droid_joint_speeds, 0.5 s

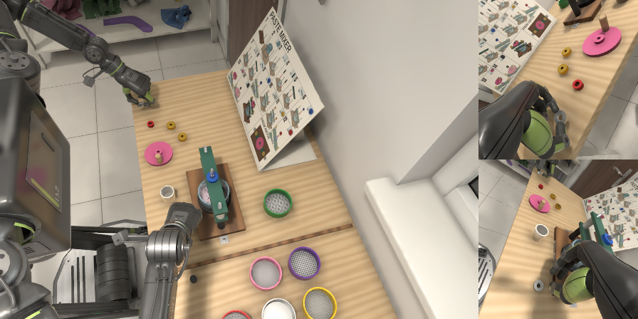R joints 69 61 -88 135 67 -48 7, 319 -101 80, 1 2 -100, 34 94 2, 9, tips 14 35 124, 24 59 126, 6 58 125, -9 40 66, -21 39 60. L joints 64 110 -106 126 92 -16 -26, 264 390 21, 2 -2 -100, -87 50 -2, 9, tips 18 -29 107, 18 -62 108, 6 -45 64, -10 -42 57, -22 -41 52. Torso joints 384. Base. Camera 366 -435 916, 15 51 -85, 97 -26 2

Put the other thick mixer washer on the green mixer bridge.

[0.00, -0.01, 0.00, -0.01, 0.00, 0.00, 0.00, 0.91, 0.000, 0.000, 0.000, 0.000, 0.000, 0.000, 0.000, 0.000, 0.000, 0.000, 0.000, 0.000, 0.000, 0.000, 0.000, 0.00, -0.01, 0.00, -0.01, 0.00, 0.00, 0.00, 1.00, 0.000, 0.000, 0.000, 0.000, 0.000, 0.000, 0.000, 0.000, 0.000, 0.000, 0.000, 0.000, 0.000, 0.000, 0.000, 0.000, 0.000, 0.000, 0.000]
